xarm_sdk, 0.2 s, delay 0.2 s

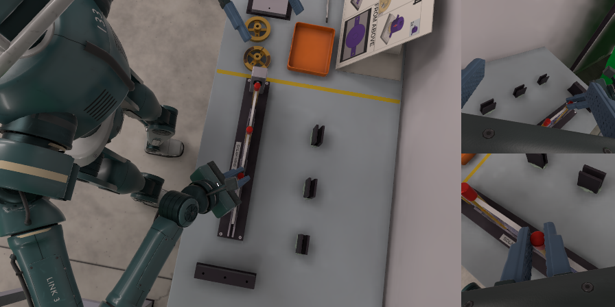R 410 -113 167, 52 52 -68, 71 -71 0, 14. L 415 148 410, 63 -72 -29, -72 -68 11, 110. Base. Camera 410 -262 1070, -4 21 -98, 98 18 0
right.set_servo_cartesian([409.9, -112.9, 167.3, -179.7, -47.3, 44.8])
right.set_gripper_position(111)
left.set_servo_cartesian([415.0, 148.4, 409.8, 159.1, -72.1, -26.7])
left.set_gripper_position(850)
base.move(0.0, 0.0, 0.0)

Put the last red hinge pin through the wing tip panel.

right.set_servo_cartesian([411.2, -113.7, 166.3, -179.9, -46.6, 44.9])
right.set_gripper_position(297)
left.set_servo_cartesian([415.7, 148.6, 409.6, 159.0, -72.1, -26.6])
base.move(-0.1, 0.0, 0.0)
